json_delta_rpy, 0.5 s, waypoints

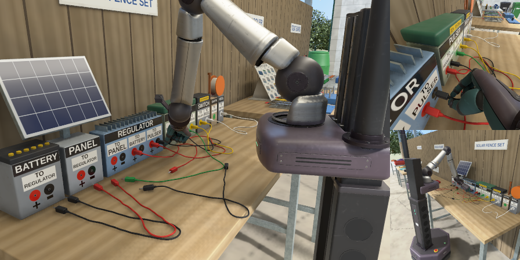R 490 -288 56, 54 -19 -82, -33 -94 0, 0, tips 15 38 125, 16 56 126, 6 44 74, -10 40 66, -21 39 60. Base. Camera 174 799 425, 18 -94 -27, -98 -19 0

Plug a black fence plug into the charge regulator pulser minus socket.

{"arm": {"position": {"x": 12.5, "y": -1.4, "z": 0.9}, "thumb": {"thumb_x": 1.5, "thumb_y": 16.2, "thumb_z": -5.2}, "index": {"index_x": 2.7, "index_y": -18.2, "index_z": -6.2}, "middle": {"middle_x": 0.0, "middle_y": 0.0, "middle_z": -3.0}, "ring": {"ring_x": 0.0, "ring_y": 0.0, "ring_z": -3.0}, "little": {"little_x": 0.0, "little_y": 0.0, "little_z": -3.0}}, "base": {"forward": -0.1, "left": 0.0, "turn_left": 0.0}}
